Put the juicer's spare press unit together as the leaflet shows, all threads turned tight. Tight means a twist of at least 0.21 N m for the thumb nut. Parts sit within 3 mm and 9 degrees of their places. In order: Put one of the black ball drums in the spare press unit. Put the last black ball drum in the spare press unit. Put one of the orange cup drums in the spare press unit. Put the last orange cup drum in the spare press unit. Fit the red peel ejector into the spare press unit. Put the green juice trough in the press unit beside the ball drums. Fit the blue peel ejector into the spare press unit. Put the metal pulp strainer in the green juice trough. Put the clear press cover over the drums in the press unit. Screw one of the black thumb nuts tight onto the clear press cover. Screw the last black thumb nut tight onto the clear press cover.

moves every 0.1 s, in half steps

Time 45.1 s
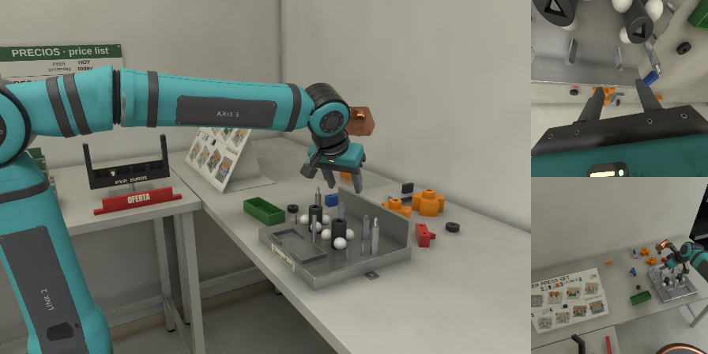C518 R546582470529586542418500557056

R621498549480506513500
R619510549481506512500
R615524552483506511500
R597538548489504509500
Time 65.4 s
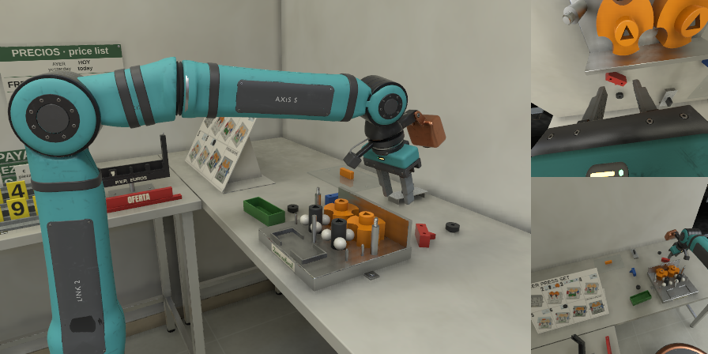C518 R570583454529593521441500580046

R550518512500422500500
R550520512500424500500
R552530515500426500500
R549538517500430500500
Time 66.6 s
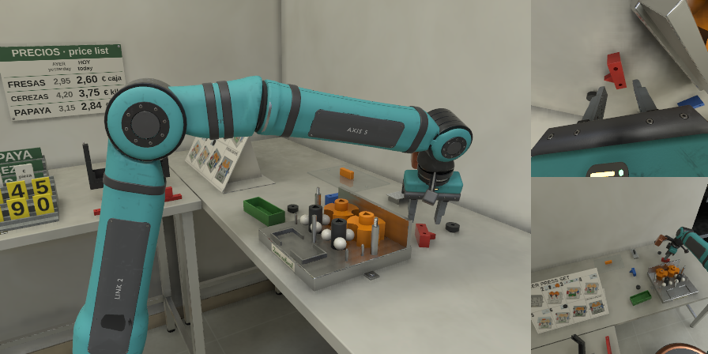C518 R587600462507594534402500519046

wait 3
R499508502
R500518508
R499530513
R501532512
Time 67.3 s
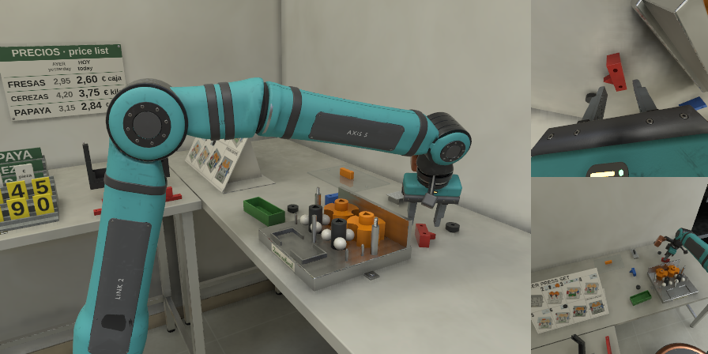C518 R588603463507594535402500519046

R500530510
R500522508
R499512504
hold
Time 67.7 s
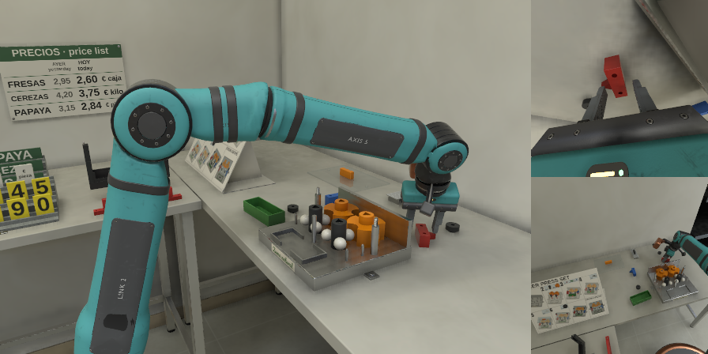C518 R588608465507594534402500519046

hold
R498498499500500500460
R498498499500500500460
R498498500500500500462
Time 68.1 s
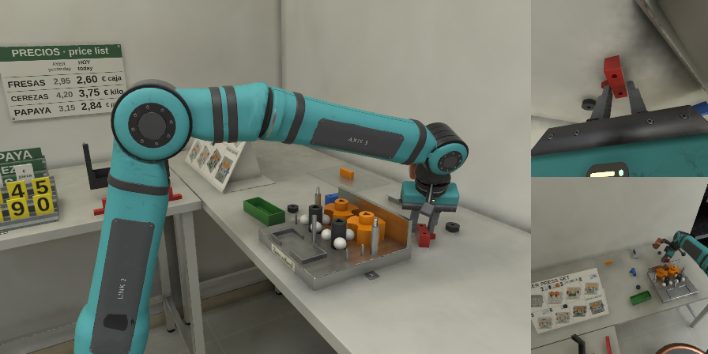C518 R588608465507594534402500519021

hold
hold
hold
R498472499
R498444499
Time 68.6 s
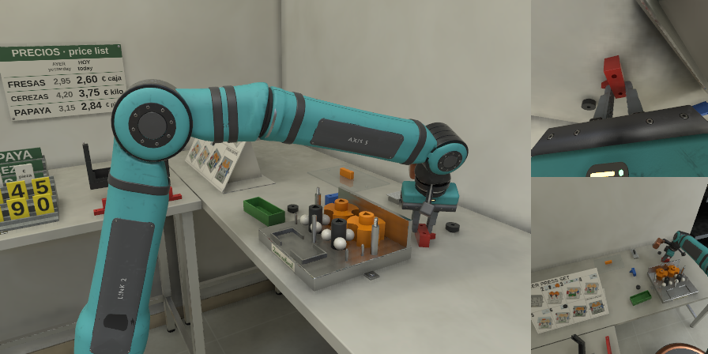C518 R588607465507594534402500519021

R494400499
R484374500500502500500
R460364505500512500500
R434374509500524500500
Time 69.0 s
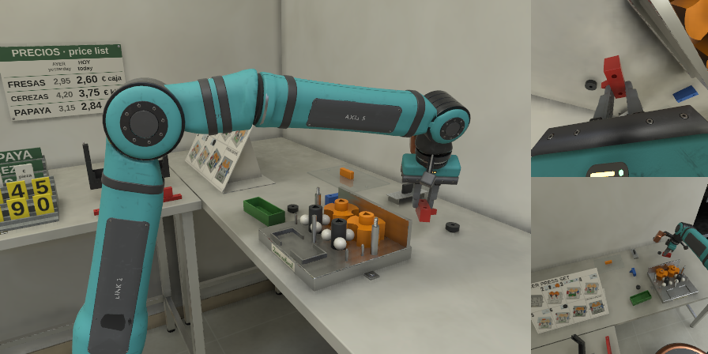C518 R587592465507594534402500520021

R411396516500536500500
R397420518500544500500
R390442518502548499500
R385456517502550499500
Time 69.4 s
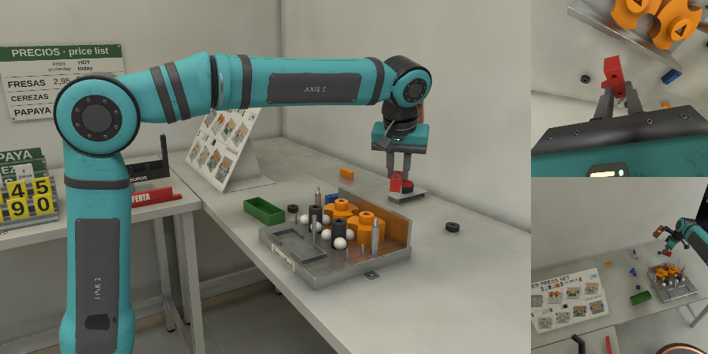C518 R572575467514594532408500540021

R383466518502552499500
R381472517500552500500
R380480519500552500500
R378488518500552500500
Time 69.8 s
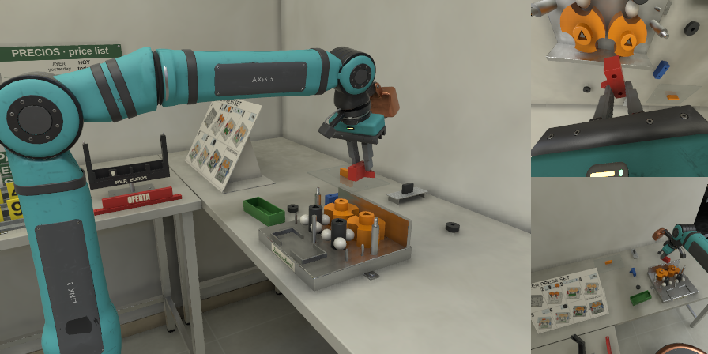C518 R550569471524594526427500569021

R374500519501548499500
R375514517501544498500
R389540516500536500500
R410566514502526501500
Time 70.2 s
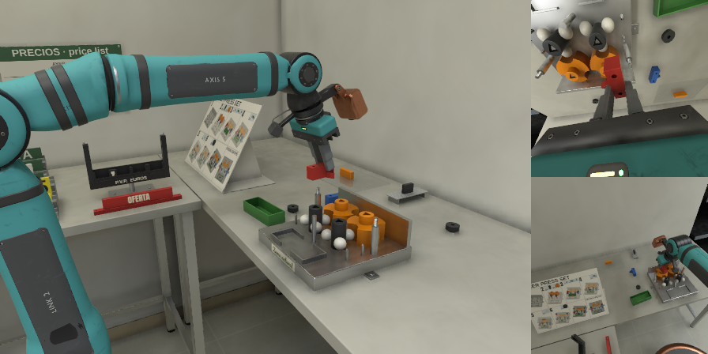C518 R532570474531593519446501584021

R444590510501516503500
R469600504
R489586499
R496564498500500500500
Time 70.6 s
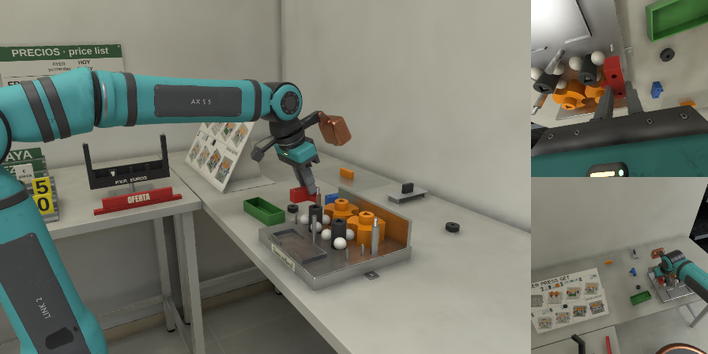C518 R523587475532593516454500589021

R498532499
R496514498
hold
hold
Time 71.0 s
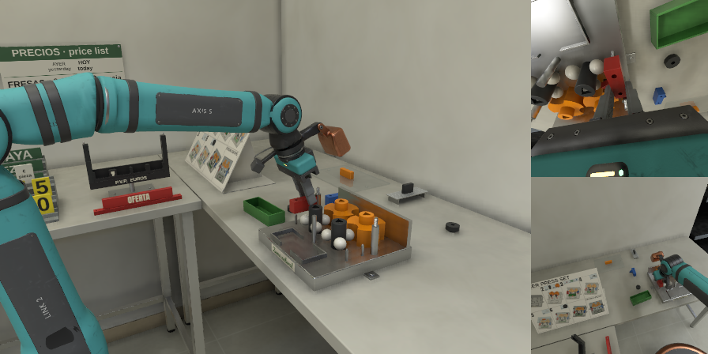C518 R523592475532593516454500589021

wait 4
R498500499
R498504499
R498508499
R498512499
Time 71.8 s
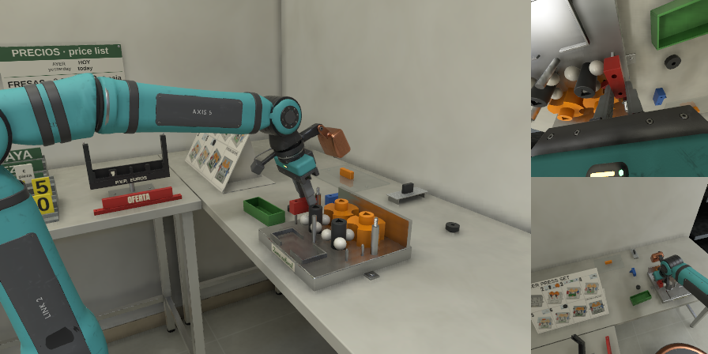C518 R523593475532593516454500589021

R498512499
R498512499
R498512499
R498512499
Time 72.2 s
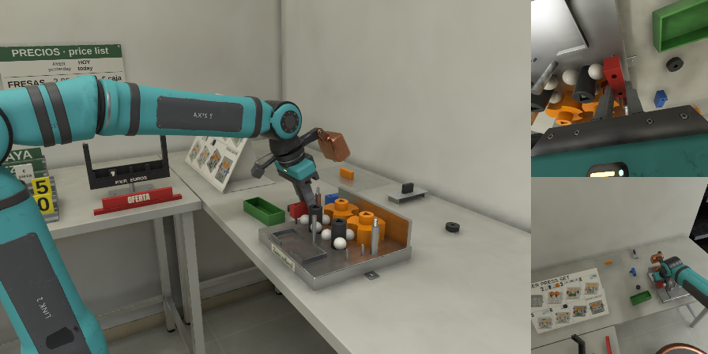C518 R523596475532593516454500589021

R498512499
R498512499
R498512499
R498512499
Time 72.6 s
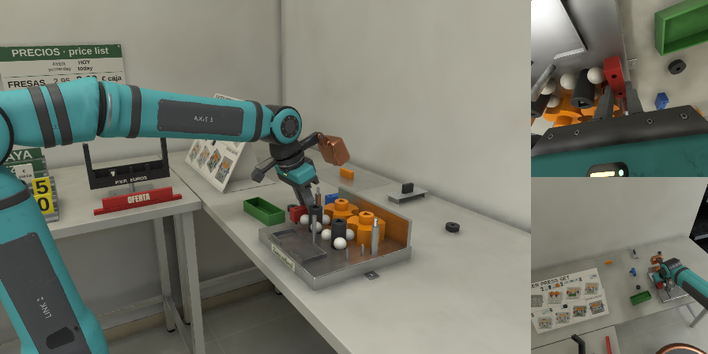C518 R523598475532593516454500589021

R498512499
R498512499
R498510499
hold
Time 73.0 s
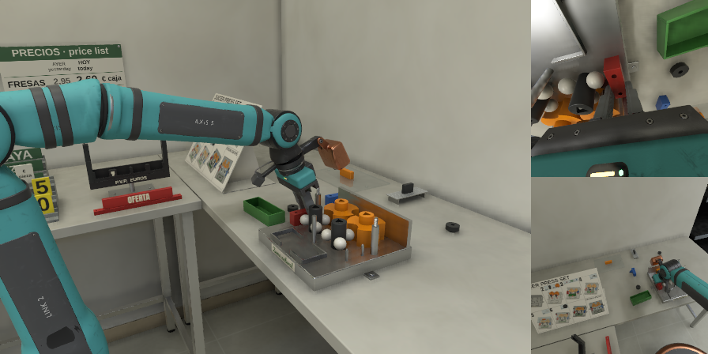C518 R523600475532593516454500589021

hold
hold
R498498499500500500510
R498498499500500500507
hold
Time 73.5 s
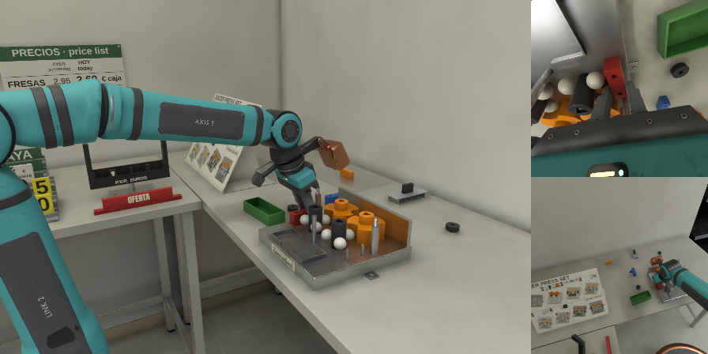C518 R523600475532594516454500589028

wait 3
R498476499
R497452501
R493428506501494498500
R487422509500488500500
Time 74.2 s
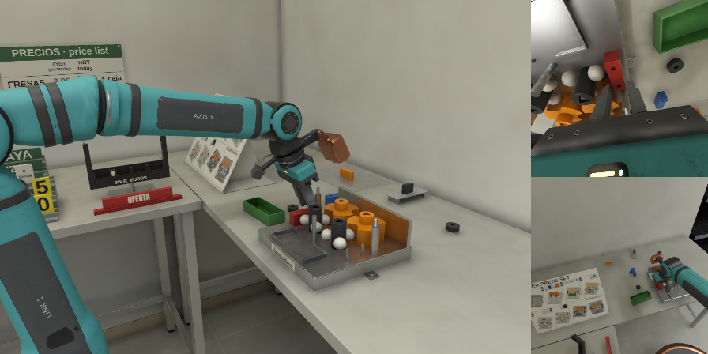C518 R522594476532593516454500589028

R481436513500478500500
R479456514500470500500
R478478515500464500500
R478486517500462500540
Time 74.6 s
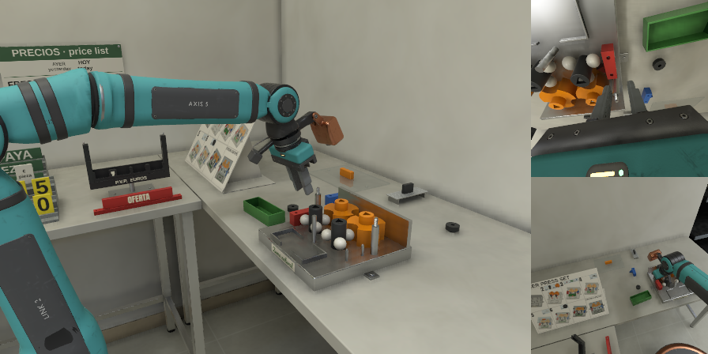C518 R520586478529593520443500582028

R475494519499458502540
R472500519499452502534
R472506520499444502500
R469510522500436500500
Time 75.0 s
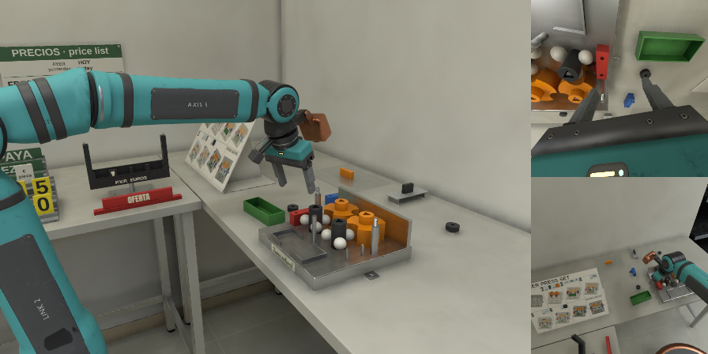C518 R515586481522594527421501561076

R467512523500430500500
R467514523498426501500
R467516520498426501500
R467518520499424503500
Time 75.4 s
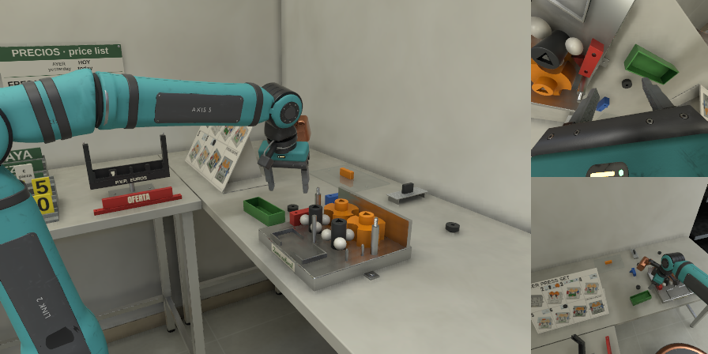C518 R510588485509594532403501524076

R466518520499424502500
R467518520498424502500
R465520522498426500500
R465524520498428500500
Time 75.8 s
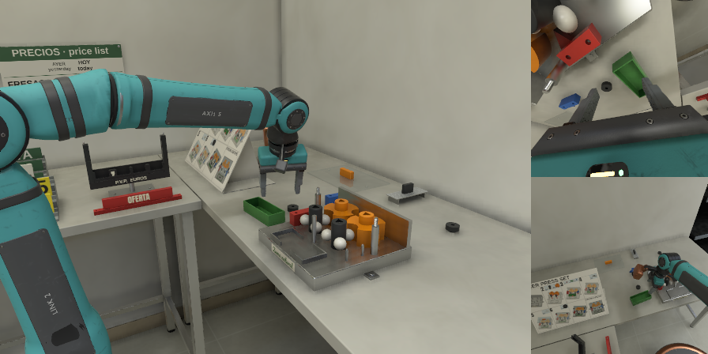C518 R505592489494595532402500479076

R466526520500434500500
R470528518500444500500
R477528514500464500500
R482528513499482502500
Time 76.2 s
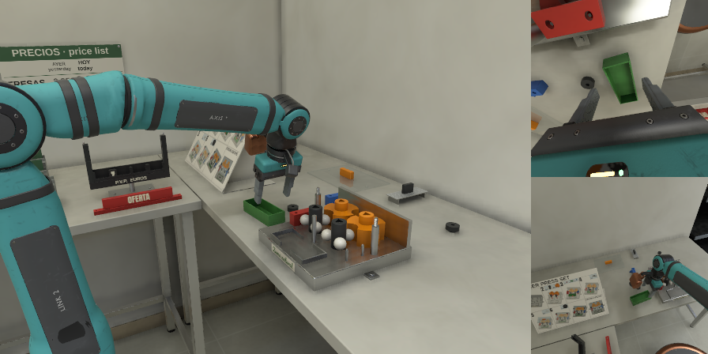C518 R500597492484595528415501447076

R489520507499494502500
hold
hold
hold
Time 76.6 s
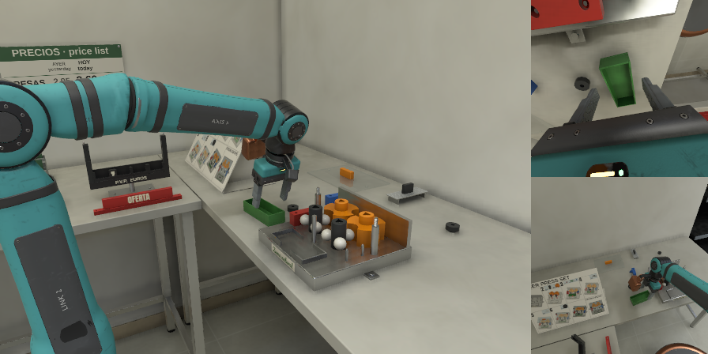C518 R498600493482595527416500445076

hold
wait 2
R496510502
R493524507
R491536511
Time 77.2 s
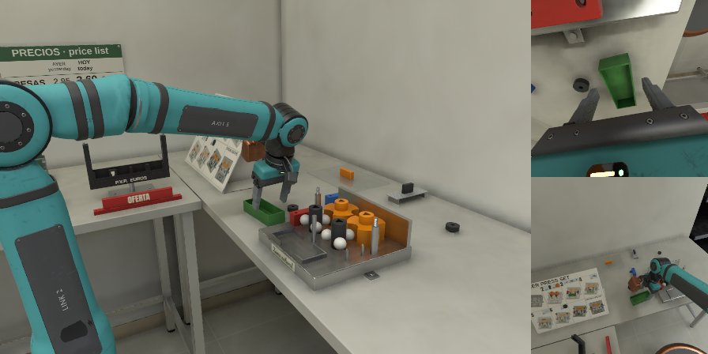C518 R498602494482595527416500445076

R490540513
R491534511
R493526507
R495512504
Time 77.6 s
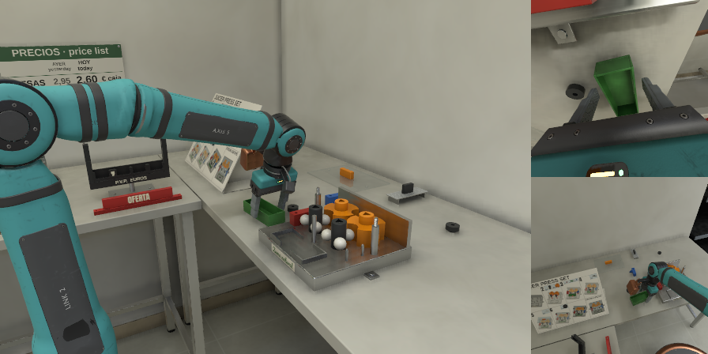C518 R497608496482595527416500445076

R497504501
hold
R498498499500500500470
hold
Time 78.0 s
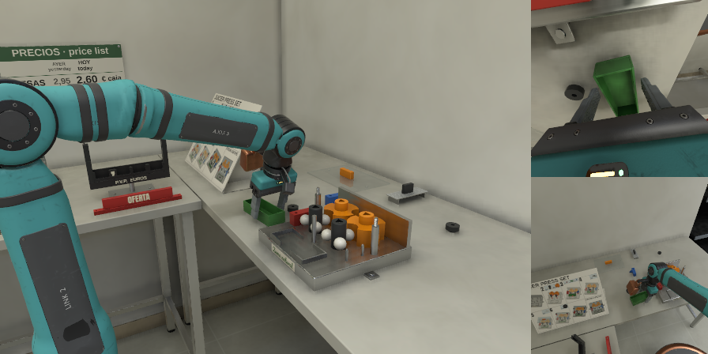C518 R497608496482595527416500445062

hold
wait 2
R499498497501500498493
R499498497501500498504
hold
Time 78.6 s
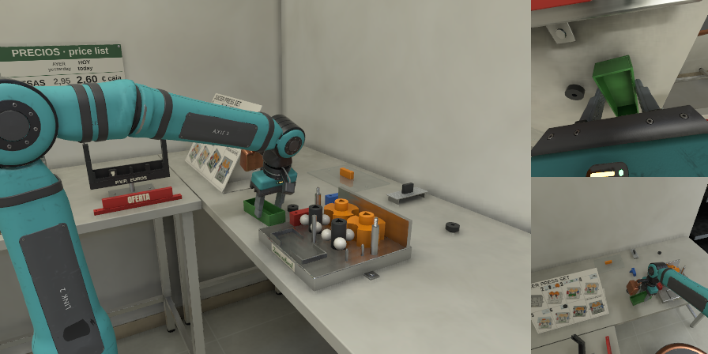C518 R497608496482595527416500445051

R497498498500500500500
hold
hold
R498498499
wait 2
R499478497
R499454494
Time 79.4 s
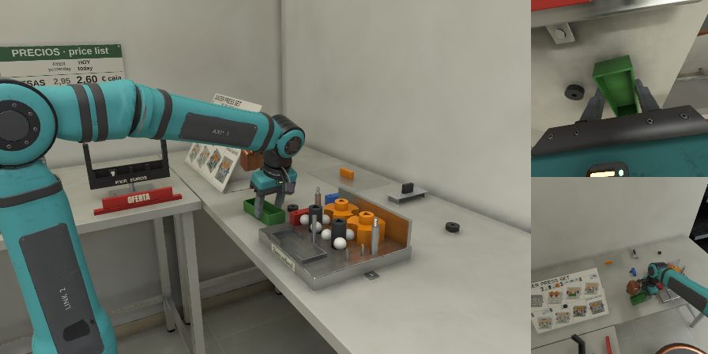C518 R497608496482595527416500445051

R495422481
R492402463501502498500
R486406431503504499500
R482420402504504498500
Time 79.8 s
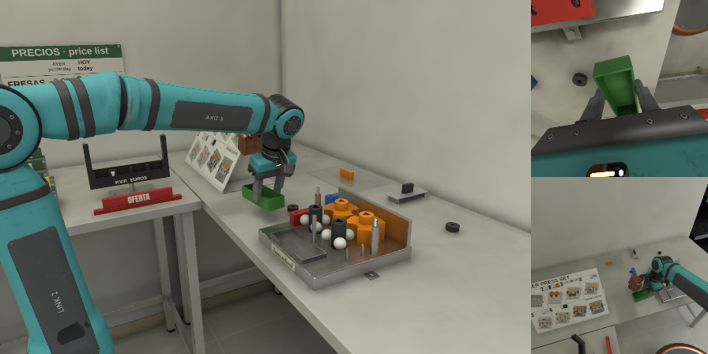C518 R496596493483595527416501446051

R484446379504506498500
R490464367505508496500
R509476362505508496500
R528480364505508496500
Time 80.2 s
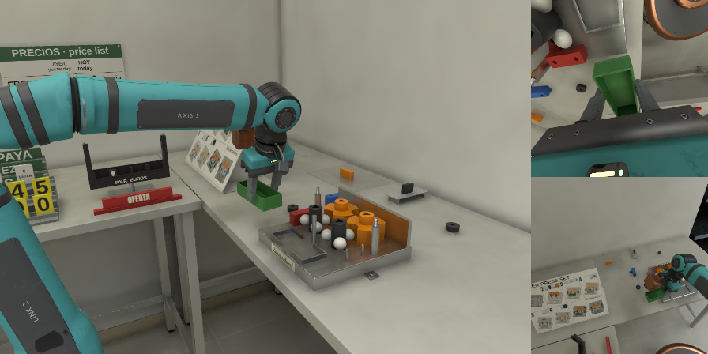C518 R494587473485594531414503449051

R554482372505508496500
R574486383503508495500
R584498395502508496500
R584514408502506496500
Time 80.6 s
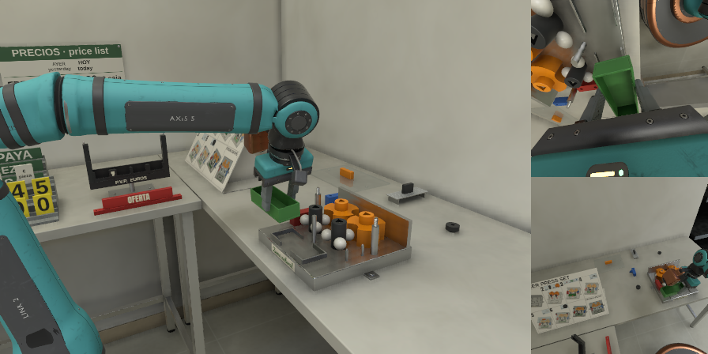C518 R505584450489593535412508453051

R566540428
R548558450
R524560472
R512548488
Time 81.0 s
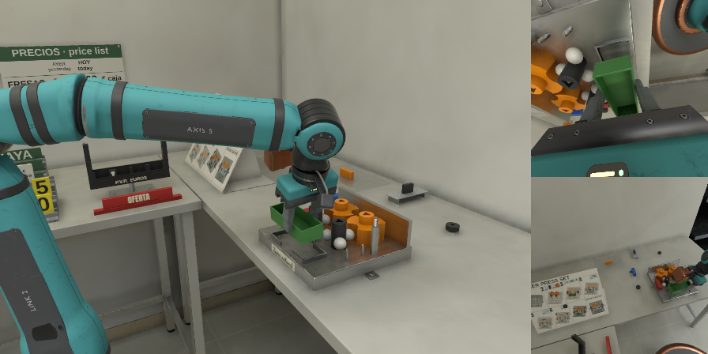C518 R514591440491593536411509455051

R502528496
hold
hold
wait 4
R497500501
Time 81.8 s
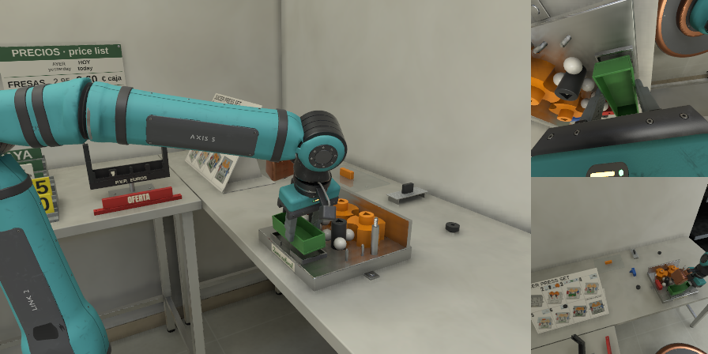C518 R515596439491593536411509455051

R497504501
R496510500
R496512500
R496510498
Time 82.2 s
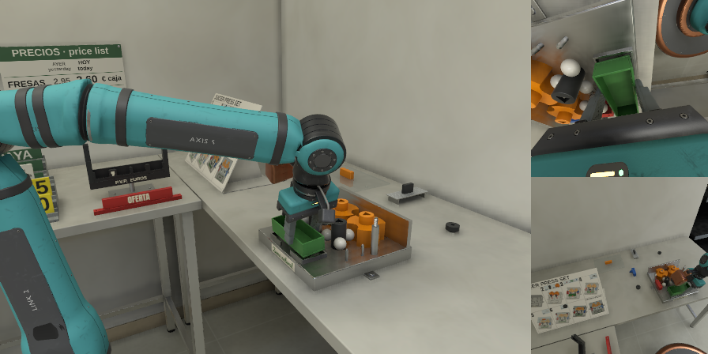C518 R515598439491593536411509455051

R497504496
R498502495497502501500
R497502496494502504500
R498506499490500507500
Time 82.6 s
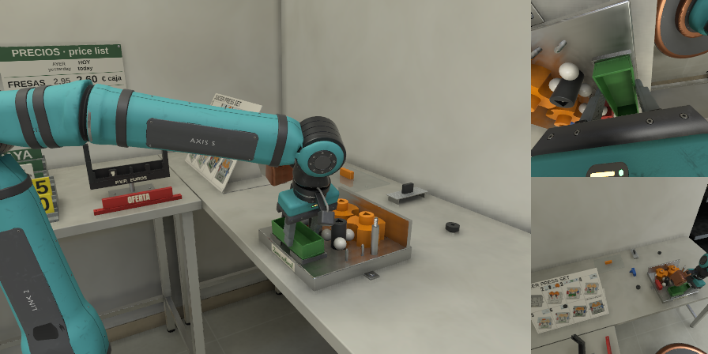C518 R515598439490593534411507456051

R500508500490500507500
R499510502492500507500
R499510502493500506500
R497510501
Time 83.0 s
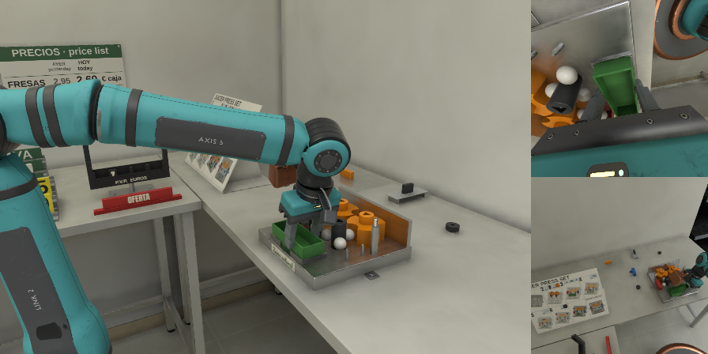C518 R515600439486595529411501455051

hold
hold
hold
R498500499500500500510
hold
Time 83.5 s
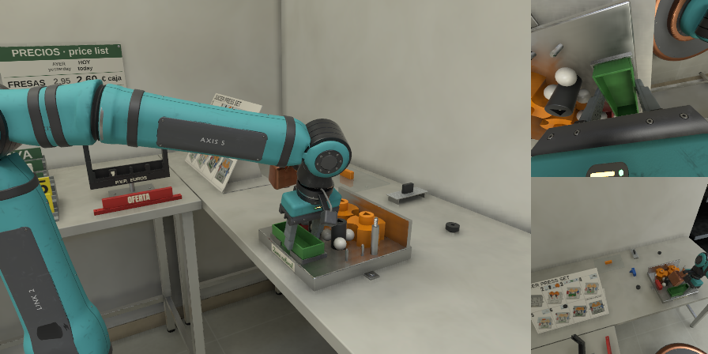C518 R515601439486595529411500455053

hold
hold
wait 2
R499476502
R499452502
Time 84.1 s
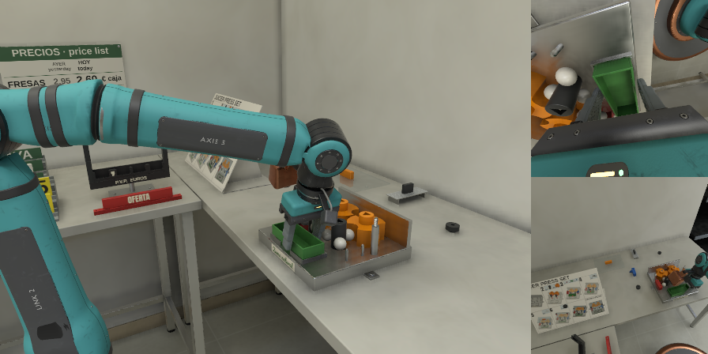C518 R515601439486595529411500455061

R499426502500502500500
R501416507500504500500
R507420528500514500500
R515434553500524500500
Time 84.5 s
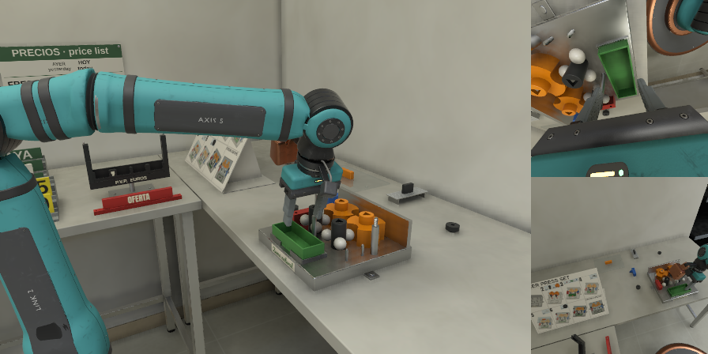C518 R516586441487595529409500459061

R524452580502538501500
R528468593502546501485
R531478599502554501500
R532486596502558499500
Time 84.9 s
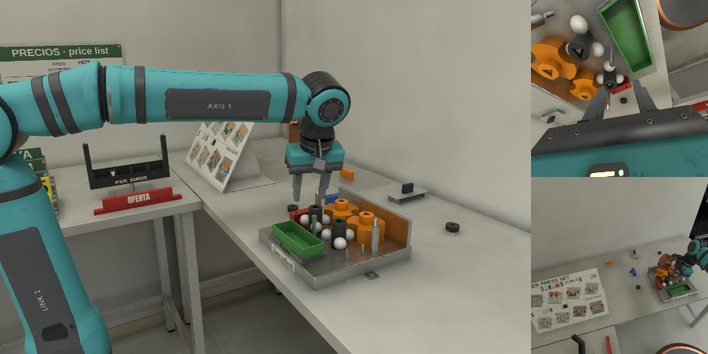C518 R521581457495595531401499485046

R531490594502560498500
R531496593504560498500
R531498590504562498500
R531498587504562498500
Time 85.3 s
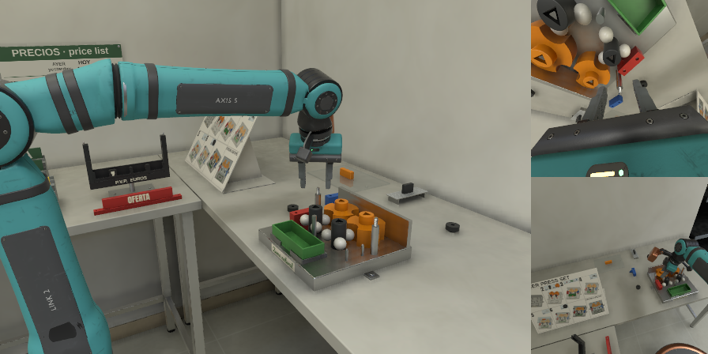C518 R526581472506595532402500520046

R528498584502562498500
R529500585502562499500
R529502585502562499500
R530502586504562498500
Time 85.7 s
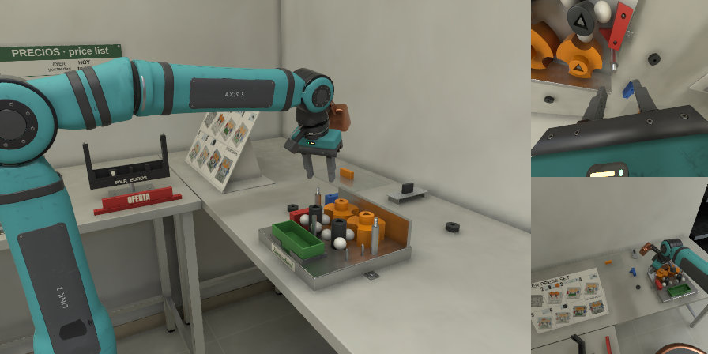C518 R532581487518594528416500554046

R530504585503560498500
R532508586503560498500
R535514589501558499500
R536522591501556499500
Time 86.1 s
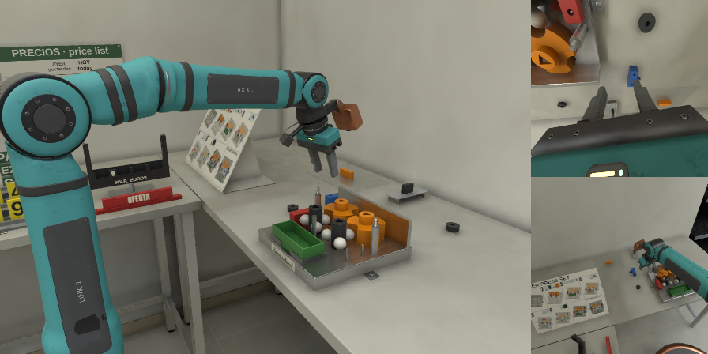C518 R537583502527594521440500580046

R540534592501550498500
R542548587501544498500
R541562570501530498500
R538572551
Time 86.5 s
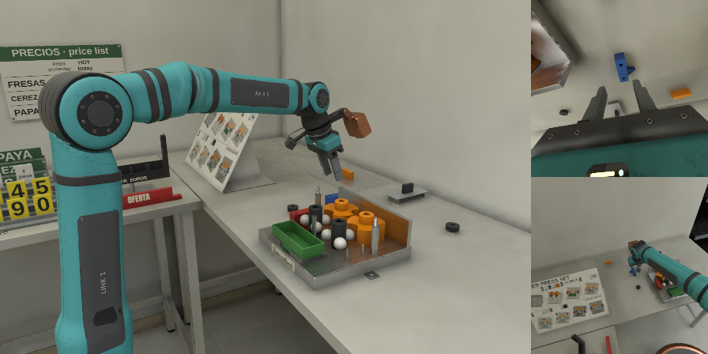C518 R545592516532594513461500592046

R527562528
R518548513
R507526503500500500500
hold
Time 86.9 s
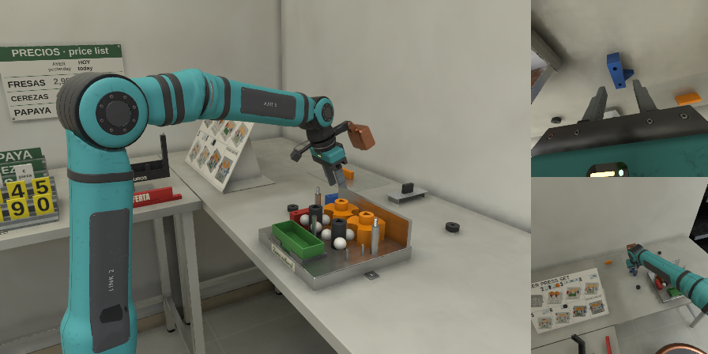C518 R548600519532594513461500592046

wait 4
R499496497
hold
hold
R503506499
R506518500
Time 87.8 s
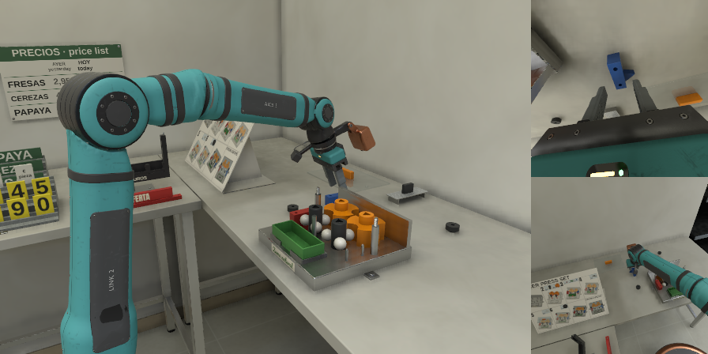C518 R548600519532594513461500592046

R510530502
R511534504
R509528504
R507520503
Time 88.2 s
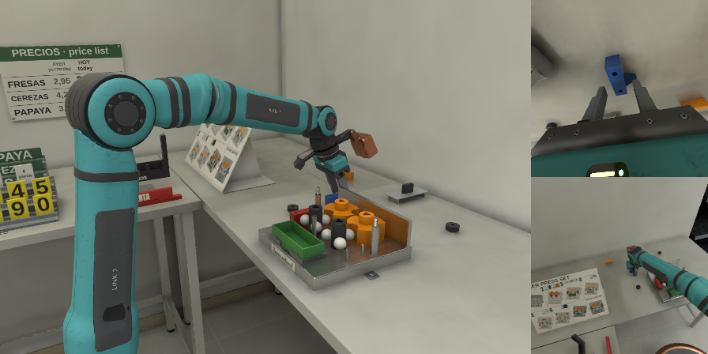C518 R550606520532594513461500592046

R503510499
hold
hold
R498498499500500500460
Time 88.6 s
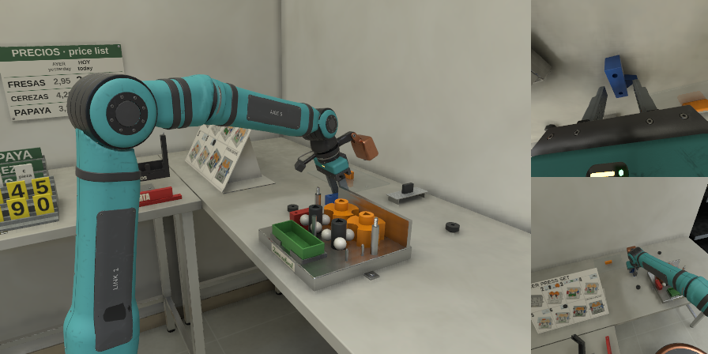C518 R551608520532594513461500592046

R498498499500500500460
R498498499500500500460
R499496497500500500478
hold
hold
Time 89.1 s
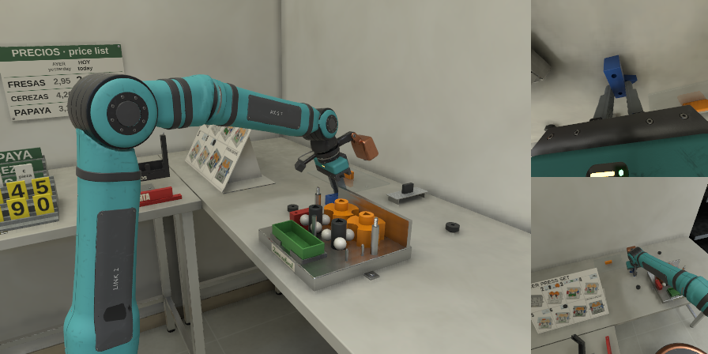C518 R551608520532594513461500592021

R498474499
R499448497
R498408495
R497380486
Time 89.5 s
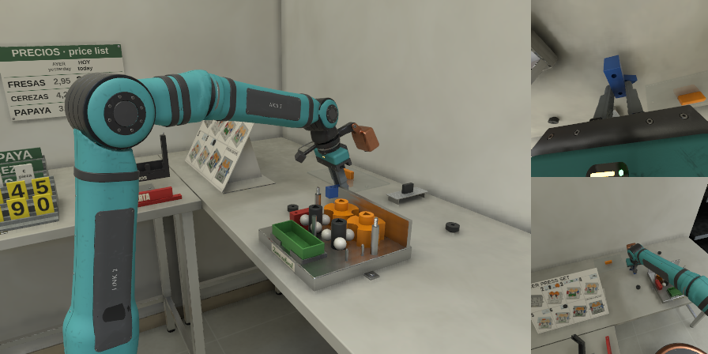C518 R551599520532594513461500592021

R495368464
R493372433
R491392400501498498500
R491414377
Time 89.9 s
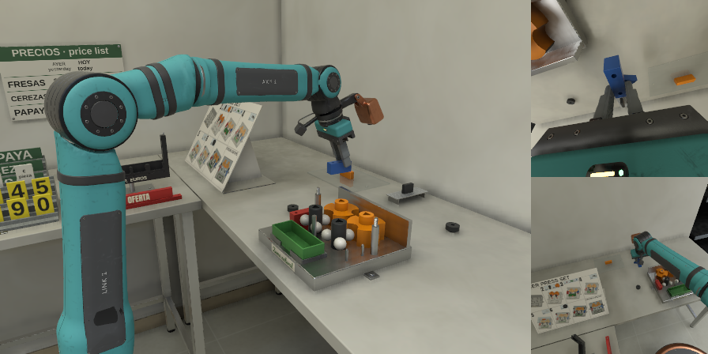C518 R550578509532594514461500592021

R488438363501496498500
R488454356500496500500
R488468351500496500500
R488474348500496500500
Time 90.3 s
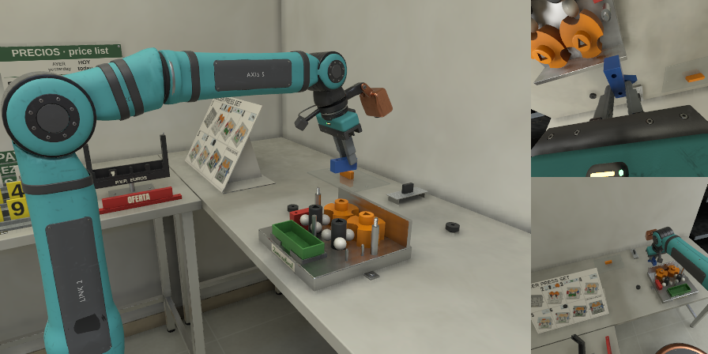C518 R548571485532594515459499591021

R489478348498496499500
R488478348498496499500
R488482349498496499500
R488490348
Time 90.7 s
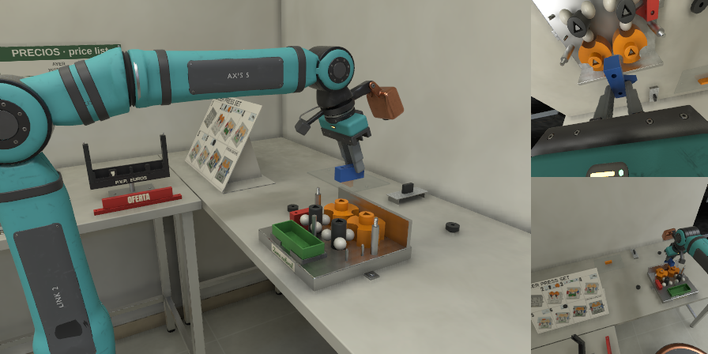C518 R547568459532593516456500590021

R488506350498496499500
R488524356
R491554379
R494576409
